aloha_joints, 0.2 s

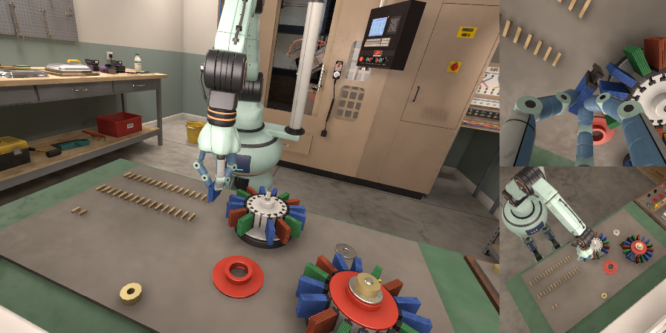R joints -15 29 92 -5 52 -75, 498 130 926, -2 -3 -100, -5 100 -3, 5, tips 0 -14 146, 4 7 144, -6 7 144. Torso joints 253. Base. Camera 971 350 1208, -88 -26 -40, -33 94 11
[-0.262, 0.513, 1.599, -0.084, 0.905, -1.306, 0.04, 0.000, -0.014, 0.146, 0.004, 0.007, 0.144, -0.006, 0.007, 0.144, 0.253, 0.000, 0.000, 0.000]

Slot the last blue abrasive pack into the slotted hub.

[-0.356, 0.590, 1.448, -0.092, 0.984, -1.230, 0.21, 0.000, 0.017, 0.125, -0.024, -0.014, 0.115, 0.022, -0.013, 0.116, 0.253, 0.000, 0.000, 0.000]
